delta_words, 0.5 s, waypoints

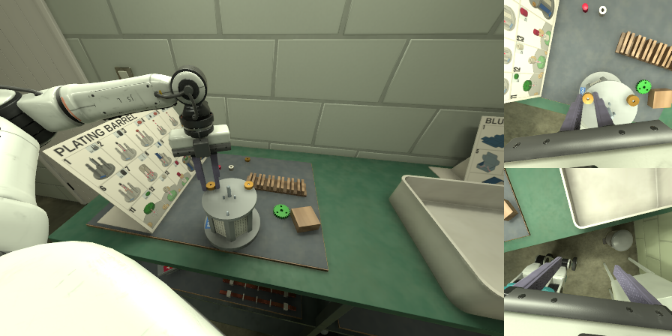R 462 201 -7, 0 100 0, 85 0 -53, 128. L -117 331 348, 0 100 0, 97 0 24, 26. Head 32 38. Camera 491, 0 62 79, 100 0 0

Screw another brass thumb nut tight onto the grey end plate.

R right 0 tipaway 0 L right 0 tipnear 1 cw 60 close 26
